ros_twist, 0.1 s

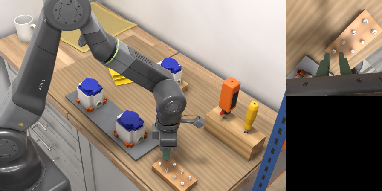R 426 -268 71, 0 0 -100, -66 -75 0, 19. Base. Camera -133 -793 991, 49 56 -67, 75 -66 1

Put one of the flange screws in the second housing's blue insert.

twist: {linear: {x: -0.004, y: 0.004, z: -0.033}, angular: {x: 0.00, y: 0.00, z: 0.00}}
gripper: {position: 0.019}
cmd_vel: {linear: {x: 0.000, y: 0.000}, angular: {z: 0.00}}
